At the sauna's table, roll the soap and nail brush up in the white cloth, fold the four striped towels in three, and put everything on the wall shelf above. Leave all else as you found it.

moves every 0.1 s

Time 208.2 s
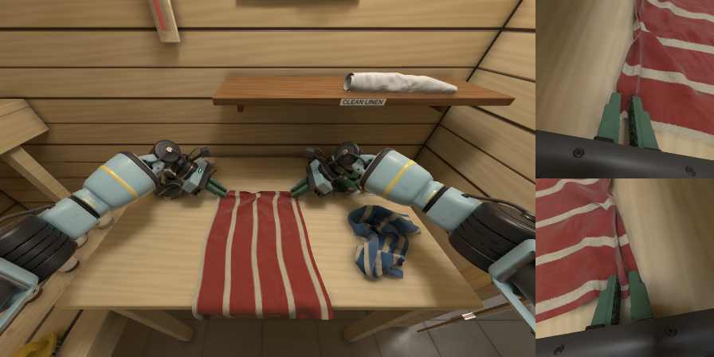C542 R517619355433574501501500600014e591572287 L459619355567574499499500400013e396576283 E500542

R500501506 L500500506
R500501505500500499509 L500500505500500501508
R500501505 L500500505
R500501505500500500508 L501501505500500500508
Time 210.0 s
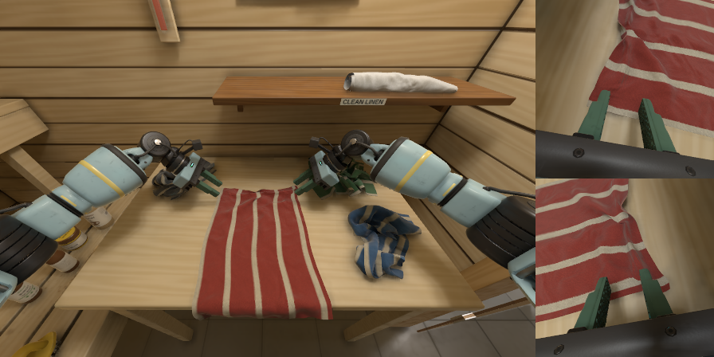C542 R519608350434575501501500600036e598567285 L455611350566575500499500400036e388573280 E500542

R507490462 L490495463501500499500
R507491464502499501500 L491495465502500498500
R507490468504499502504 L493494467503500498504
R508490470505499503500 L494493469505501497500
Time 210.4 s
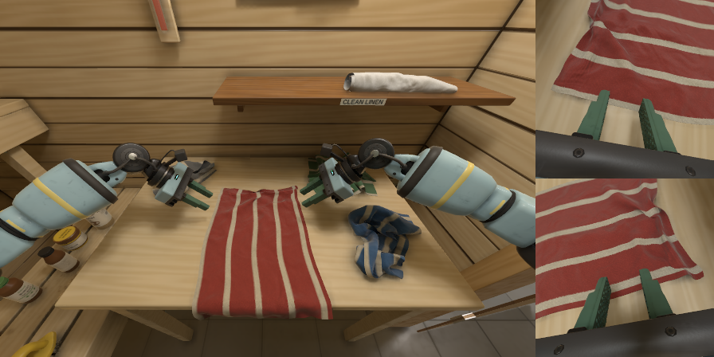C542 R522604335433574503501496600040e611566276 L452608335568574503500504400040e375574268 E500542

R509491471505499504503 L494493471506501496503
R509491471506499504500 L494494471506501496500
R510491471507499503500e525494474 L495494471506501496500
R511493470507499503500e524494472 L495493471507501496500
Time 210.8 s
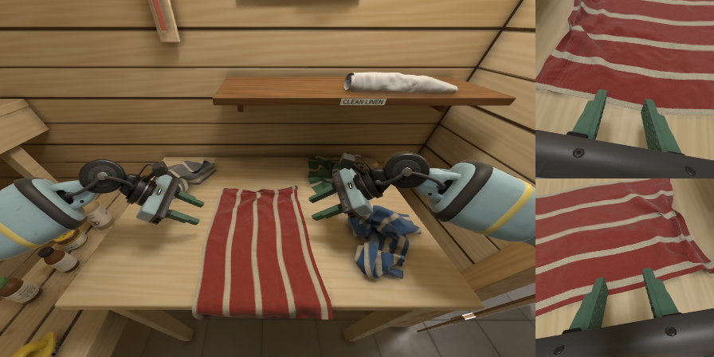C542 R526600322429570509500487599043e622565265 L449605322572569509499513401043e365573255 E500542

R512493470506499504505e523494470 L495493470507501497505
R513493471506499504500 L496494470506500497500
R513494472506500503500 L497495472506501496500
R511495477505500502500 L497495477505501497500
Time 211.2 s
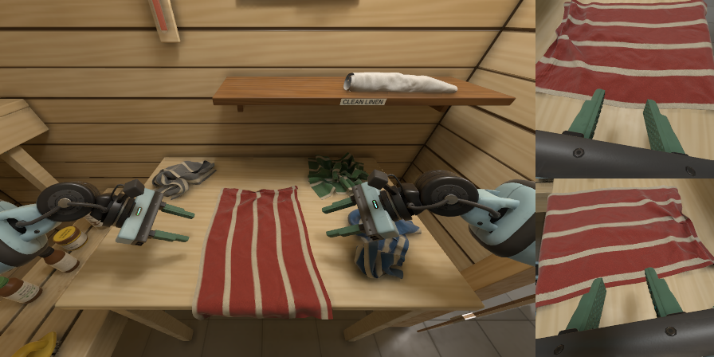C542 R531597309425564515501478597048e632562252 L447602310575564515499523403048e357568242 E500542

R508497483504499502500 L498496484503500498500
R504499492 L499499492502500499500
L500500498
hold
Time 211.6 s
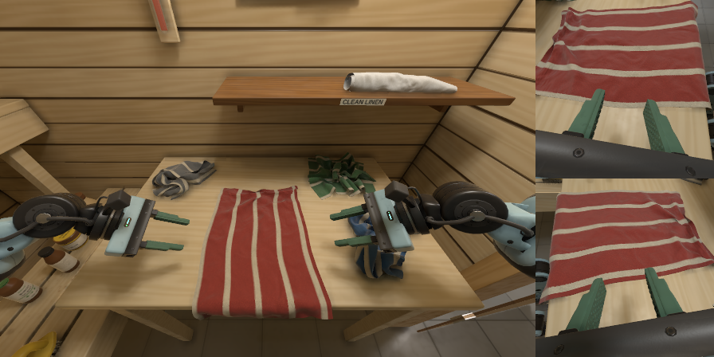C542 R533596305424562517500474597048e635561246 L447601305576562517500527404048e355566237 E500542

hold
B499500500
B491501500
B476503499
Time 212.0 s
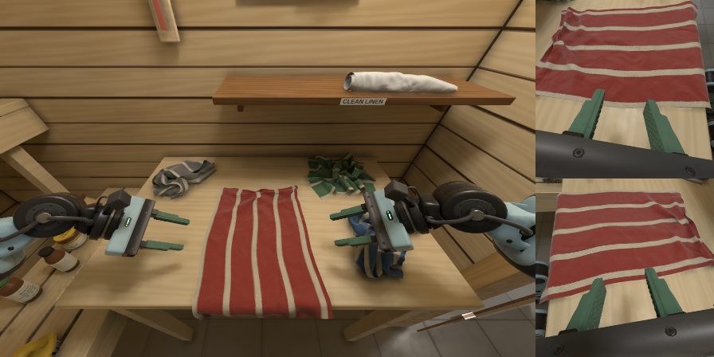C542 R533596305424563517500475597048e635561245 L447601305576562517500526404048e355566236 E500542

B461505498
B450507497
B447507498
B451507498
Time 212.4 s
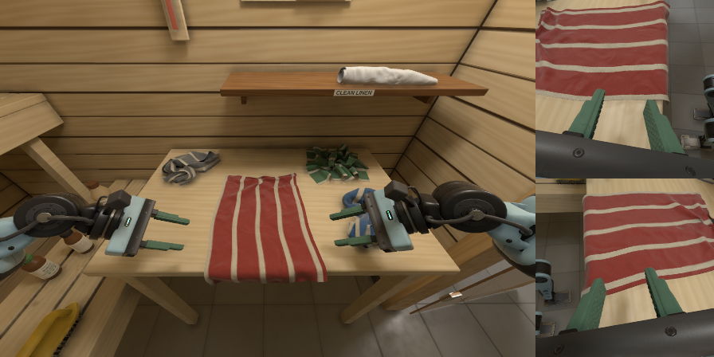C542 R533596305424562517500474597048e635561247 L447601305576562517500527404048e355566238 E500542

B462505498
B477503499
hold
hold
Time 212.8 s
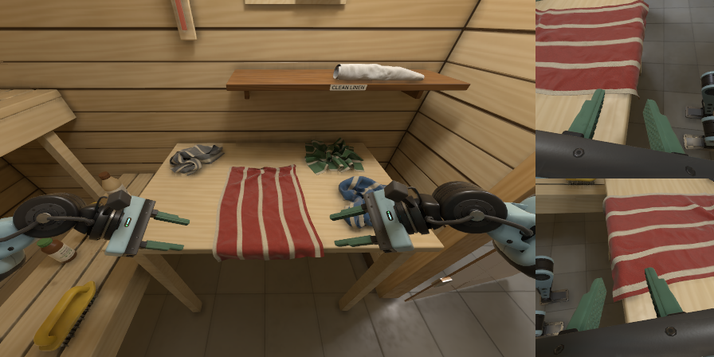C542 R533596305424562517500474597048e635561247 L447601306576562517500527404048e355566238 E500542

hold
hold
hold
hold
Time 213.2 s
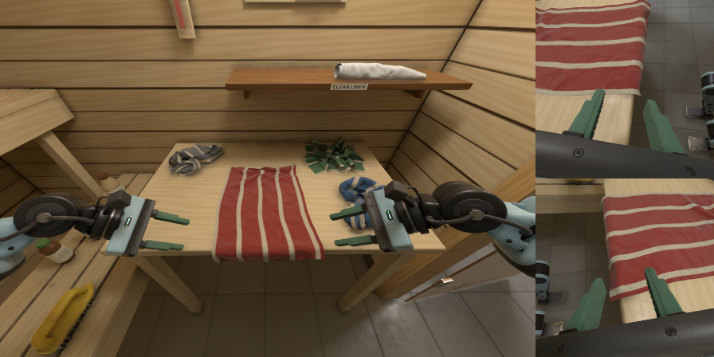C542 R533596305424563517500474597048e635561247 L447601305576562517500527404048e355566237 E500542

hold
R504501500503500500503 L500500500503500500503
R508502500508500499500 L500500499508499501500
R512505500512501499500 L500501499512499501500
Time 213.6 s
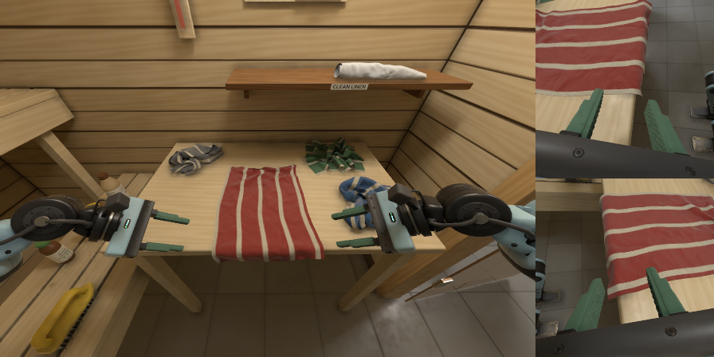C542 R535596305424562520500469595051e636561244 L447601305576562521500532405051e354565236 E500542

R514507499515501499500 L501502499515499501500
R515508499517501498500 L501503499516499501500
R513508498517500498503 L501503498517499502503
R510508498517500498500 L501504497517499502500
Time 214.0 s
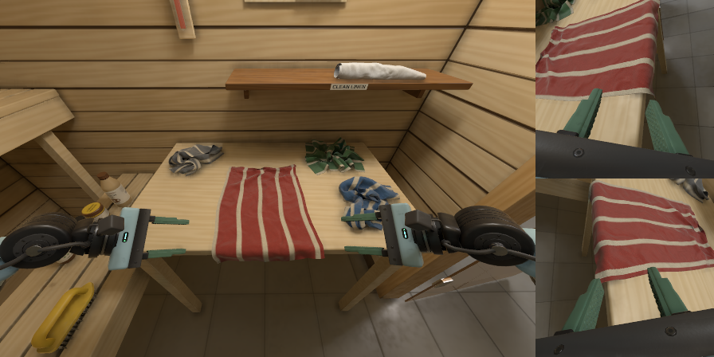C542 R541600304425557535500448585054e639558235 L447602305574556536500553415054e352562231 E500542

R508508498517501498500 L501505497516499501500
R506509498517501499500 L502505497516499501500
R503510498516501499500 L502504496516498501500
R501508498514501499500 L502504496514498501500
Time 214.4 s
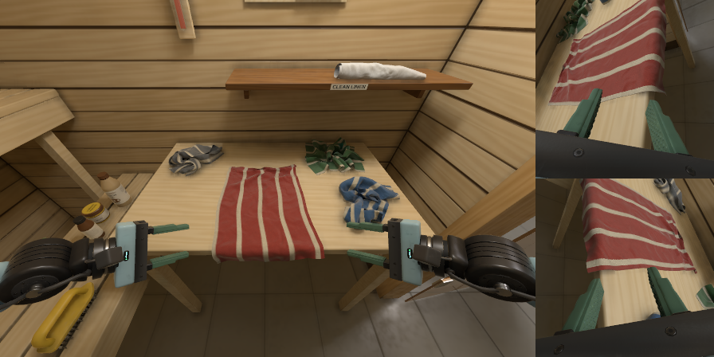C542 R543603303427547549500428569054e641558228 L448604303573547550501572431054e351561226 E500542

R500506498511502499500 L502504497511499501503
R500506498509502499500 L502504498509499501500
R499505498509501499503 L502504498508499501500
R498504498508500500500e499513493 L502504498507499500500
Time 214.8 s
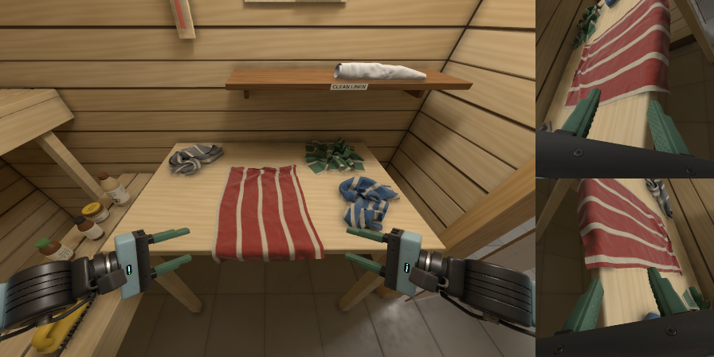C542 R543606302428540557501418558056e641560226 L449606302571540557501581442057e351564224 E500542

R499504498506500500500e499516490 L502503498507499500500
R500505498505501499500e499516489 L502503498506500501500
R499505498506501499500e497519489 L502503498506500501500
R499504499506501500500e496522486 L502503499506499500500e503518489
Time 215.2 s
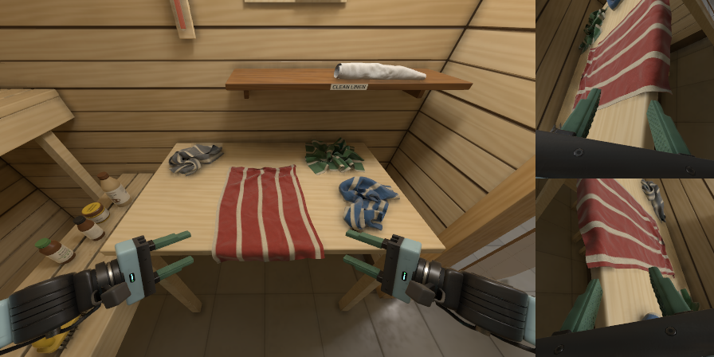C542 R542607301429535561500414550057e640567222 L450607301571535561501586450057e352569221 E500542

R500506498507501500500e494528480 L502505497508499500500
R499510495511502499500e488539472 L503508495511498500500
R498513493514503499500e482546464 L504511494514498501500
R496514492516503499500e476548461 L505514493516497501500
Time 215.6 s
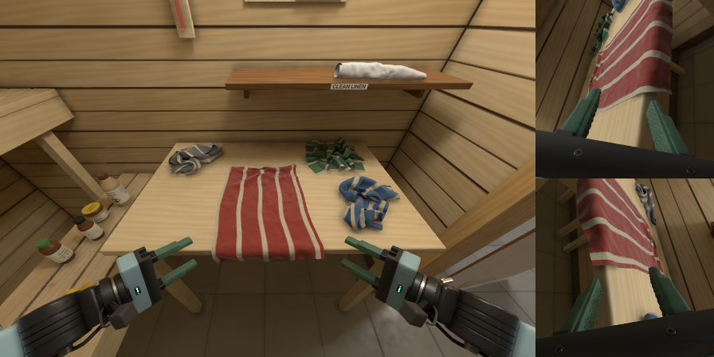C542 R541611299431525567501407536057e635583210 L451610299569525568501593464057e357584210 E500542

R494515492517502499500e472544463 L506515493517497501503
R492517491517502499500 L507516492517497501500
R490517490516502499503 L507516491517498501500
R488517490516502499500 L508517490517498501500
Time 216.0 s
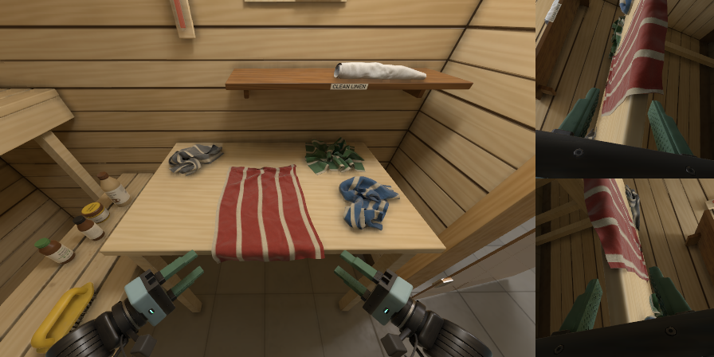C542 R538617296433508574501401512060e623599196 L454617296566508574501599489060e370600195 E500542

R487516490516502499500 L508517490516498501500
R489513492513502499500 L506514492512498501500
R492510494508501499500 L504510495508499500500
R496505497504500500500 L503505497504499500500
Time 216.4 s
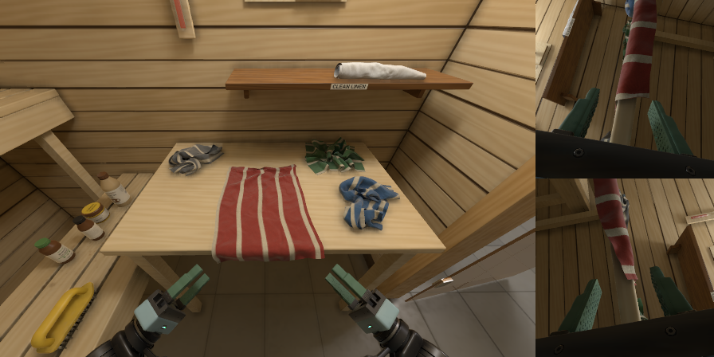C542 R534623292435494576500400492060e614607190 L457623292564494576500600508060e378606190 E500542

R498501499501500500500
R500500500 L500500500
hold
hold
hold
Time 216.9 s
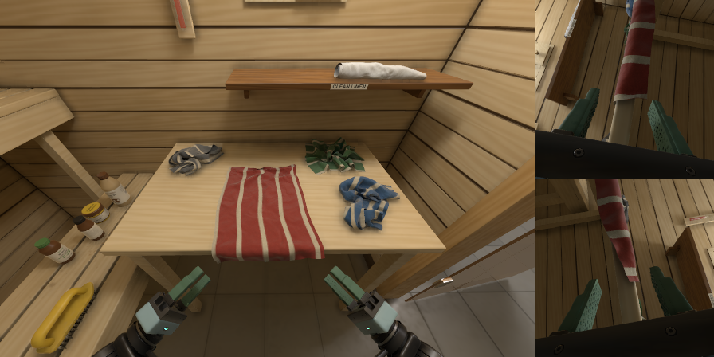C542 R533623292435494576500400491060e613607190 L457623292564493577500600509060e378607189 E500542

hold
R500500501
hold
hold
R500500500500501500500 L501501501503500500500
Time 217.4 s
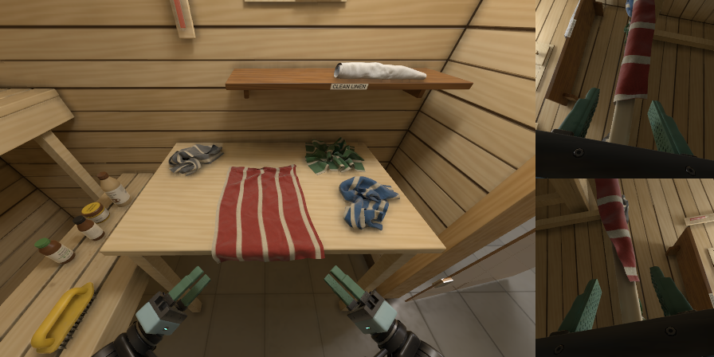C542 R533623292436494576500400492060e613607190 L457623292564493577500600509060e378607189 E500542

R500500501500502500497 L501503501507499500497
R500499502500503501500e493504496 L502505502511499499500
R500499502500504501500e491505495 L503506502514498499497
R499499502500505500500e488506493 L503507503515498499500
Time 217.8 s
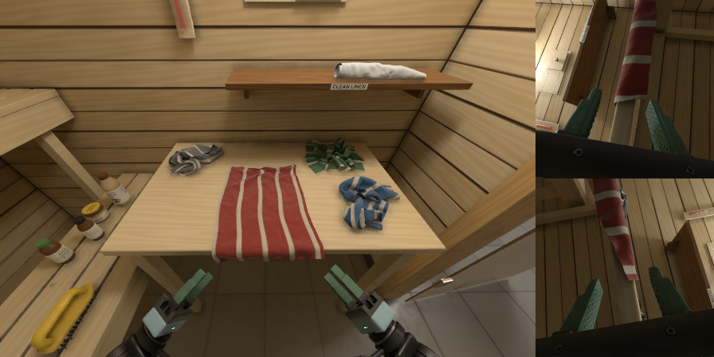C542 R533623293440493579500400491057e610609188 L458625293562479576501596526055e382611191 E500542

R499499502500505500496 L503507502515498499500
R499499503500505501500 L503507502515498499500
R499499503500505501500 L503508502515498500496
R499499503500504500500 L503507502515498500500e508510521
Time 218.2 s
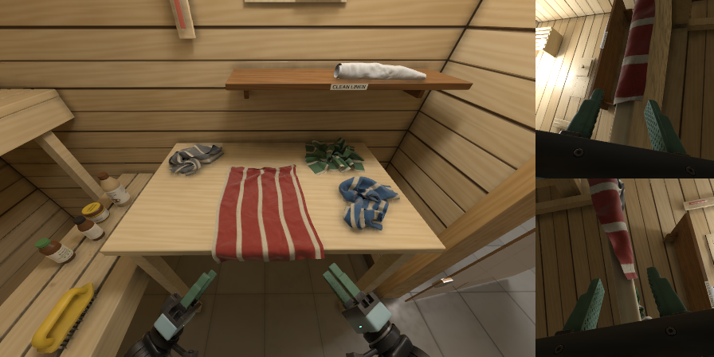C542 R533622294446493584500400491053e604612184 L459629294560462570500588548051e386616197 E500542

R499499502500504500497 L503507502515498499500e508509521
R499499501500504500500 L502506502512498499500e508508518
R499500501500503500500e493503496 L502504501508499499500e506506512
Re499501500 L501502500504500500500e503503506
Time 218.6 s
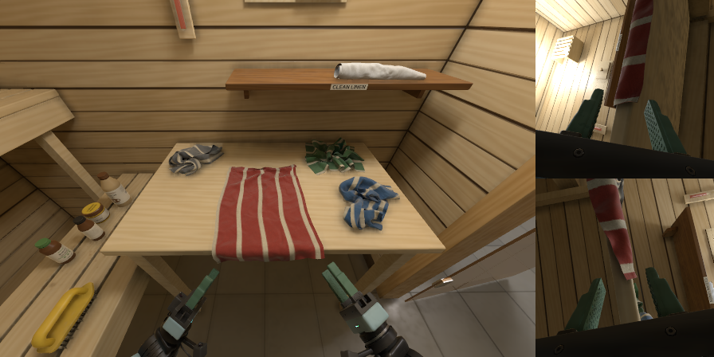C542 R532622295450493586500400491050e599614182 L460631294558450565501579561051e390619205 E500542

Le501501502
hold
L500500500500500500500
hold
R499499502 L501499501
R498499503 L502498503e498499505
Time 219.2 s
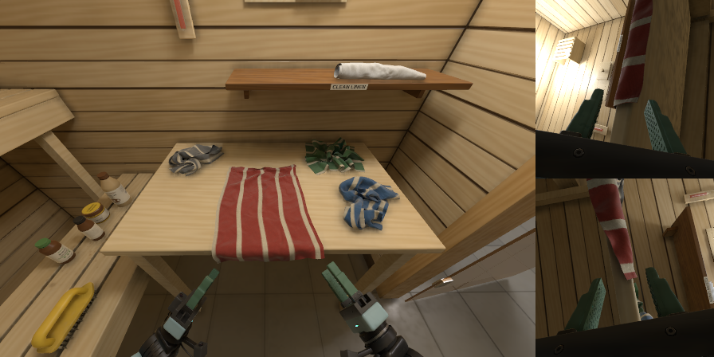C542 R532622295450493586500400491050e599615182 L460631294558450564500579561051e390619205 E500542

R498499504 L503498504e497499507
R497500504 L503498504500499500500e497499506
R497500505500500501500 L503497503e498500505
R497499505 L503497503e499499505
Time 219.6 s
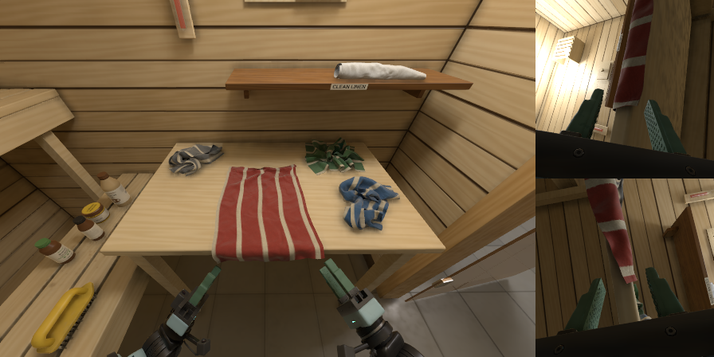C542 R531622297450493586500400491050e597616184 L461630296557450565500579562051e389619208 E500542

R497499505 L503497504e499499505
R497500505 L503497504e499500506
R497500505 L503497504e499500506
R497499505 L503497504e499500505
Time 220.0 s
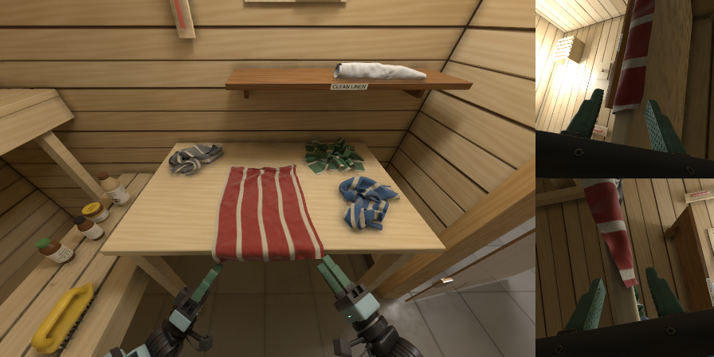C542 R530621299450492586501400491050e596618186 L463629298557450565500579562051e388619210 E500542

R498499505 L504497504e499500505
R498500505 L504497503e499500505
R497499505 L503497504e499499506
R497499504 L503498503e499499506
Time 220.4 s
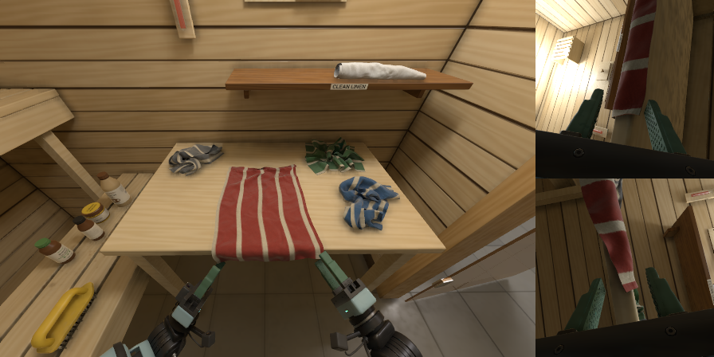C542 R529621301450492586500400491050e594619187 L464627299557450565500579562051e388619213 E500542

R498500503 L503498503e499499506
R499500502 Le499499504
hold
hold
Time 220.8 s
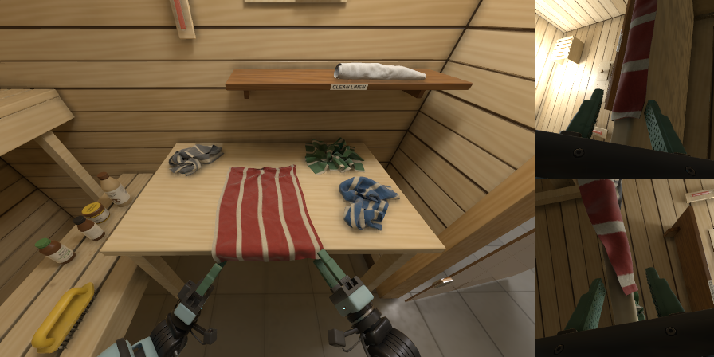C542 R528621303450492586500400491050e594620188 L465627300557450565500579562051e388619214 E500542

R500500500500500500460 L500500500500500500460
R500500500500500500460 L500500500500500500460
R500500500500500500460 L500500500500500500460
R500500500500500500467 L500500500500500500467
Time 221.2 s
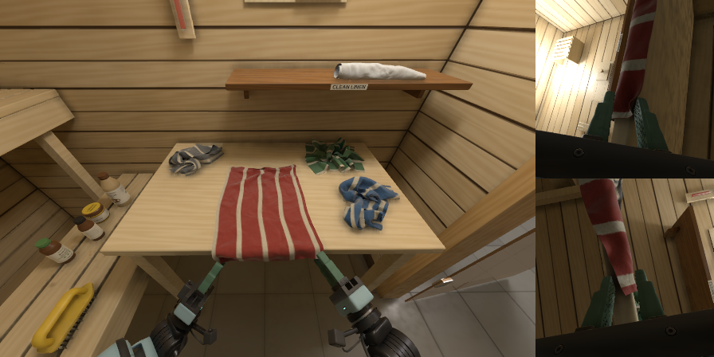C542 R528621303450492586500400491019e594620188 L465627300557450565500579562018e388619214 E500542

hold
hold
hold
hold
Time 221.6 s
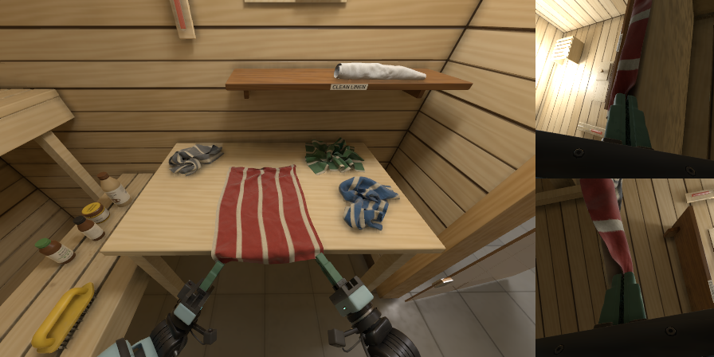C542 R528621303450492586500400491002e594620188 L465627300557450565500579562002e388619214 E500542

hold
R500500498 L500498499497499500500
R499500497499499500500 L500496499493499500500e492494495
R499499496498499500500 L499494499489499500500e486490495
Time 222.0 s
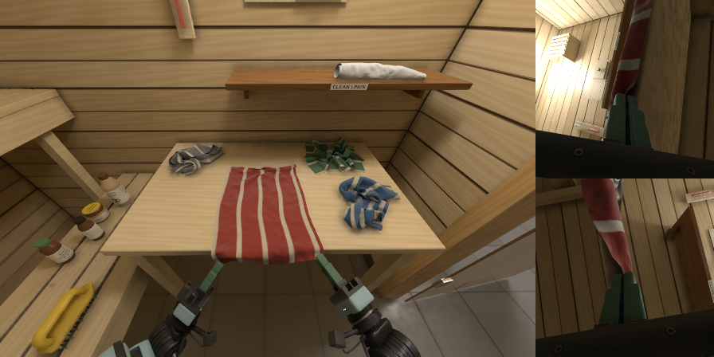C542 R528621302449493586501400492002e594620188 L465626300556453568499582558002e386618213 E500542

R500498496498499500500 L500492499485499499500
R500496496498499500500 L500491499484499499500
R500495496498499500500 L500490499484500500500
R500494497498499500500 L500490499484500500500
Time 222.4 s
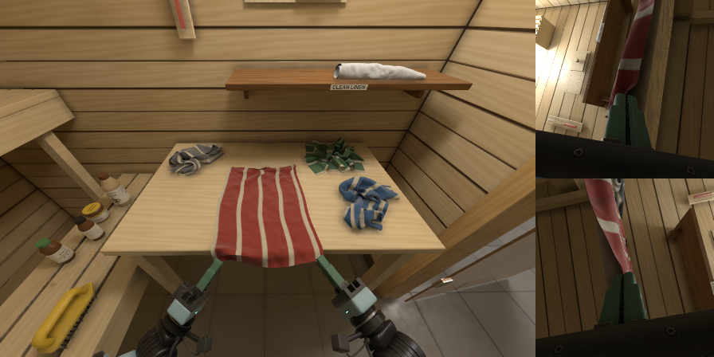C542 R528620300448495585501400495002e595619187 L465622300556469577499593538002e382614207 E500542

R499493498498499500500 L500490500484499499500
R499492499498498499500e498501498 L501489500484499499500
R500492499498498500500e497501498 L501488500484499500500
R500491499498499500500e496501498 L501487500484499499500
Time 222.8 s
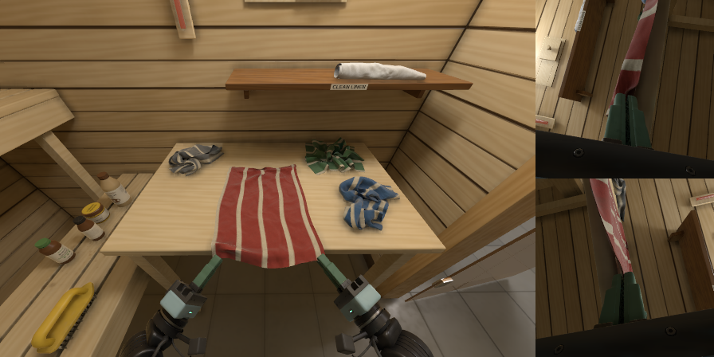C542 R528616300446498584500400498002e595618186 L465617300554488583500599515002e388616194 E500542

R500492500497499500500e493502497 L501487500485500499500e574521455
R500491502492499500500e481507496 L500488501484500500500e576518472
R499491505487500500500e471512498 L499489504483500501500e567515491
R499490508485500500500e466516507 L499489508483500500500e555515510
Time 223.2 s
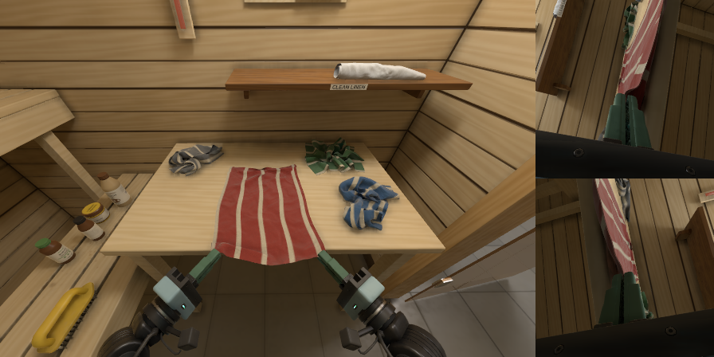C542 R527612301445508583500400509002e587621185 L465611300554507584500600491002e418624181 E500542

R500488511484500500500e468517519 L500487512484500500500e541515527
R501486514483500500500 L501486515484500500500e530515540
R501484516483501500500 L501485516483501500500e520513550
R500483517484501500500 L501485517483501500500e513510557
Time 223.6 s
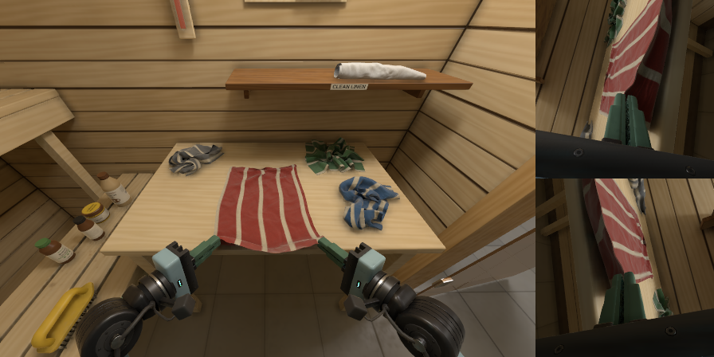C542 R527606306445527579500405532002e576629197 L465605306554527580501595468002e432630197 E500542

R499481516484500500500 L500483516484500500500e508506561
R500480514483500500500e503502564 L500482513484500500500e505502563
R500479511483500500500 L501481510483501500500
R500479507484500500500 L501480507483501500500e492492563
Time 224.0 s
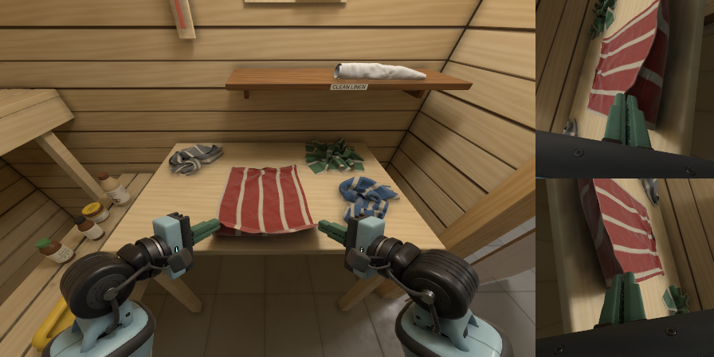C542 R527598312445545571500416554002e575630224 L465597312554545571501584446002e435631223 E500542

R500479503484500500500 L500480503484501500500e484487561
R499477500484499500500e505482558 L500478499484500501500e481483558
R499475498484499500500e513475557 L500476497484500501500e483477557
R501473496484500500500e519468554 L500474497484501500500e478471555
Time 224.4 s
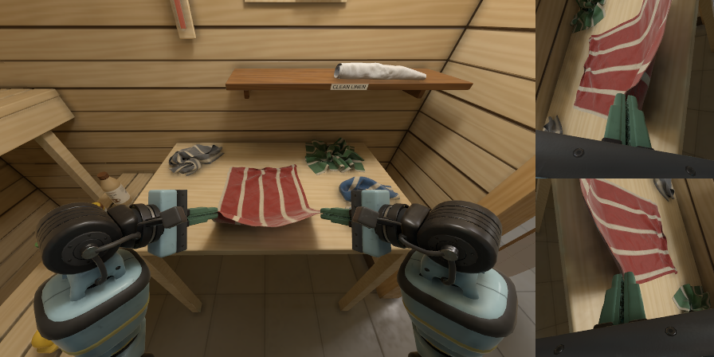C542 R527588313445560558500430572002e577622249 L465588313554560559501570428002e428624248 E500542

R500472495483500500500e520464551 L500473496483501499500e461463553
R499470495483500500500e518460547 L500471495483500500500e448454549
R500469496484500501500e516458542 L500470494484500500500e451449543
R500468495484500501500e520455536 L500469494484500499500e462448536
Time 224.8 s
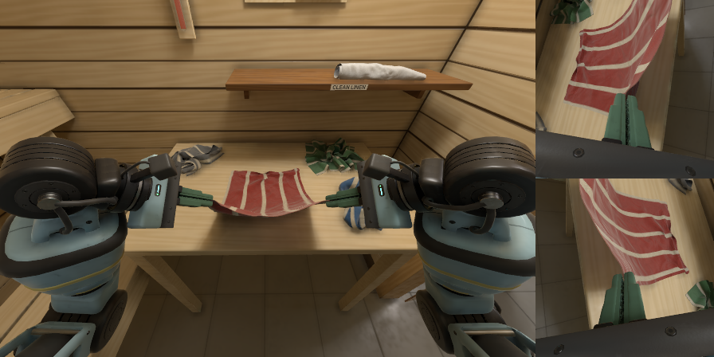C542 R527575311446573542500450587002e585605269 L465575311554573543501550414002e409605270 E500542

R500467494484500501500e522452531 L500468494483501499500e472450531
R500466494484500501500e519451526 L500467493483500499500e480451526
R500467493484499501500e515454522 L500468493484500499500e485454521
R499467493485499501500e511457518 L500468493485501499500e487455517
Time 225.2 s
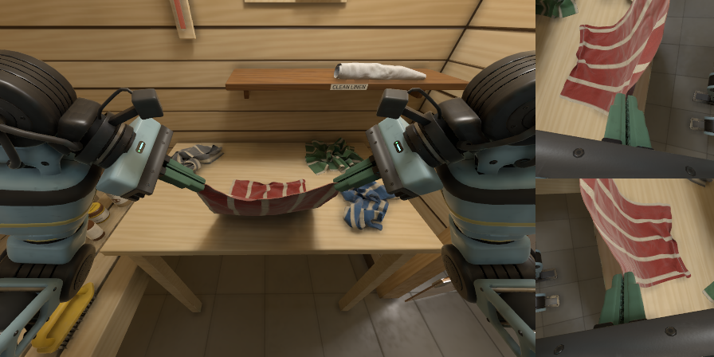C542 R528561308446581523500472596002e593584281 L465561308554580524501528404002e400584281 E500542

R499467492486500500500e508459514 L500467492486501500500e488455513
R499465490488500500500e509457511 L500464490488500500500e488454510
R500462488490499501500e512455507 L501462488490500499500e487453506
R500460485491499501500e515452503 L500461485490500499500e485451502
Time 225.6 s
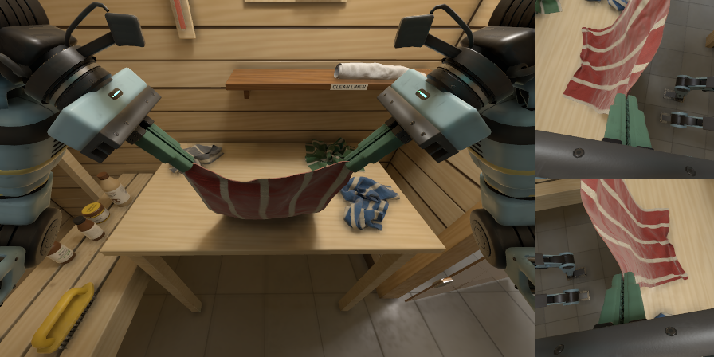C542 R527549305446584510500489599002e597565286 L465548305554583510501512401002e394564286 E500542

R500461484492500500500e515452499 L500461484491500500500e486452499
R500476489495500500500e510469498 L500476489495500500500e491470497
R500491496 L500492496
hold
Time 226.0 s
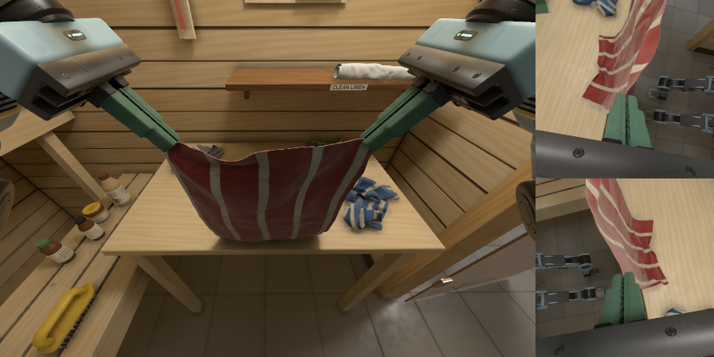C542 R527536300446584502500498600002e601552286 L465536300554584502501502400002e390551285 E500542

hold
hold
hold
R500484492496500500500e503482498 L500484492496500500500e497482499
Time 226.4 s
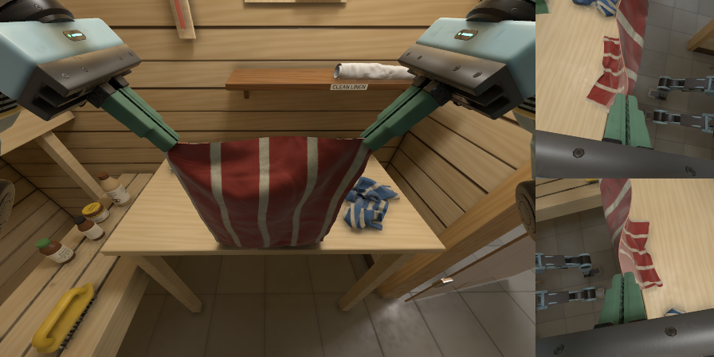C542 R527536300446584502500498600002e601552286 L465536300554584502501502400002e390551285 E500542

R500469485492500500500e506465496 L500469485492500500500e495464496
R500466483491500500500e506462494 L500465483491500500500e495463495
R500473485491500500500e504470495 L500472485491500499500e496471495
R500482490491500501500e502486498 L500482490491500499500e497480495
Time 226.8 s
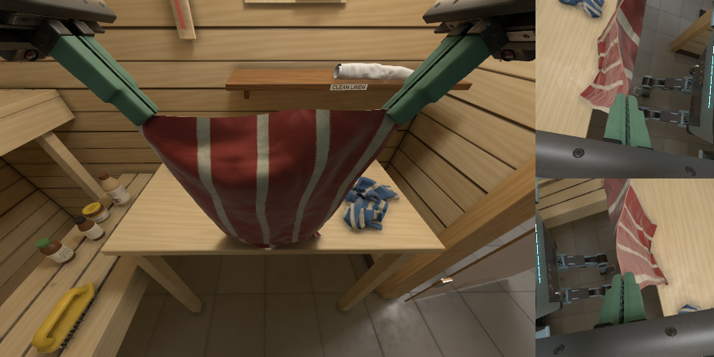C542 R527525295446584493500509600002e603538284 L465524294554584493501491400002e389537283 E500542

R500491494492500501500e503489497 L500492494492500500500e498489496
R499504497494499500500e508495494 L500505498494500500500e494496495
R500514499496500500500e512501492 L500514499496500500500e488501492
R499525499497500500500e513512494 L499524499497500499500e488510494
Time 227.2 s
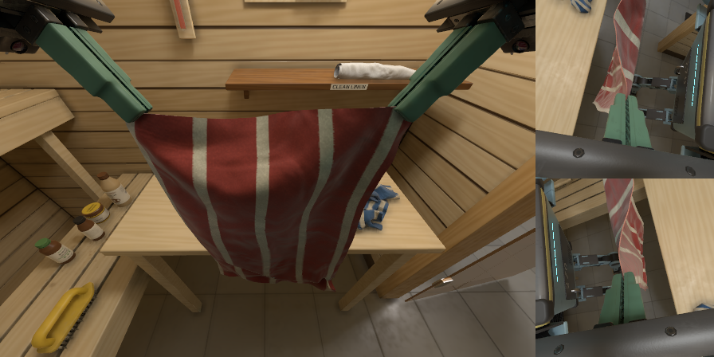C542 R527524292445582484500519598002e606535281 L465524292555582484501481402002e385534281 E500542

R499532500497500500500e507510496 L499532500497500499500e489520495
R499535501497500500500e510522496 L499536501497500500500e489523494
R499536501497500500500 L499536501497500500500
R499533501497500500500 L499532501497500500500
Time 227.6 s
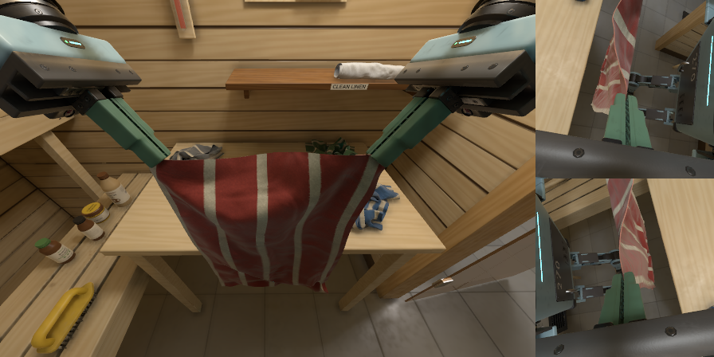C542 R527538292446581480500524597002e610544279 L464538292555581481501477403002e380543278 E500542

R499528502498500500500 L499528502497500500500
R499523507499500500500 L499523507
R499519514 L499520514
R499517523 L498517523
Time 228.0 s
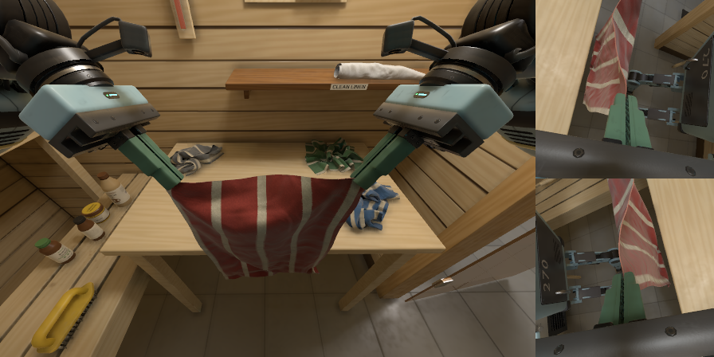C542 R526548294446581478500526597002e611551279 L464548294555581479501474403002e379550277 E500542

R499516530 L498516530
R499515535 L498515535
R499514538 L499514538
R499514538 L499513538
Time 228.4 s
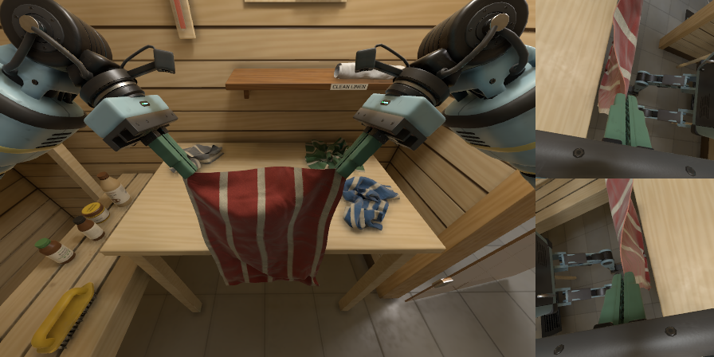C542 R526555309446581478499526597002e607554282 L463555309555580478500474404002e383553280 E500542

R498513537 L499513537
R498513534501500500500 L498514534502500501500
R499513531503500500500 L498514532504500501500
R499514529505501500500 L498513530505499500500
